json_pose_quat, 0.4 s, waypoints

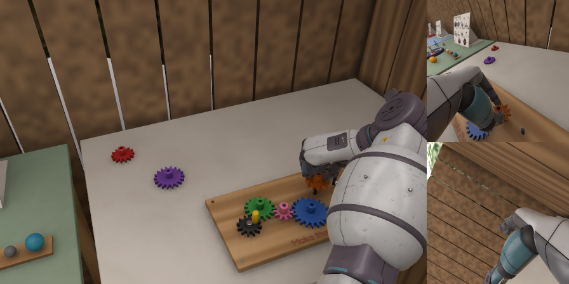R 623 -75 348, 30 95 10, 95 -30 6, 119, tips 21 -14 152, 30 130 154, 6 130 155. L 579 182 86, 28 -10 -95, -31 -95 1, 5, tips 21 -39 153, 24 -74 155, 9 -56 79. Camera 8 508 667, 78 -12 -62, -17 -98 -2
{"right": {"position": [0.623, -0.075, 0.348], "rotation": [0.420, -0.529, -0.414, -0.611], "gripper": 0.119, "thumb": [0.021, -0.014, 0.152], "index": [0.030, 0.130, 0.154], "middle": [0.006, 0.130, 0.155]}, "left": {"position": [0.579, 0.182, 0.086], "rotation": [0.028, 0.976, -0.155, 0.149], "gripper": 0.005, "thumb": [0.021, -0.039, 0.153], "index": [0.024, -0.074, 0.155], "middle": [0.009, -0.056, 0.079]}}

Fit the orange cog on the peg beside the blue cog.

{"right": {"position": [0.623, -0.074, 0.348], "thumb": [0.021, -0.013, 0.152]}, "left": {"position": [0.577, 0.181, 0.082], "rotation": [0.024, 0.980, -0.124, 0.153], "gripper": 0.000, "thumb": [0.022, -0.046, 0.151], "index": [0.026, -0.066, 0.152]}}
